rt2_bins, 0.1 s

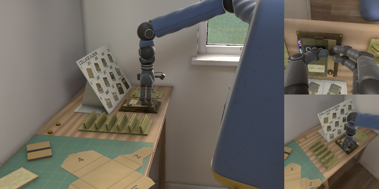R 715 -438 39, 0 -1 -100, -37 93 -1, 10, tips 0 -19 159, 15 15 160, -15 13 160. Base. Camera -86 861 654, 51 -79 -35, -85 -53 -2

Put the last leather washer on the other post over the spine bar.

0 128 128 127 128 128 128 255 128 128 128 128 128 128 128 128 128 128 128 128
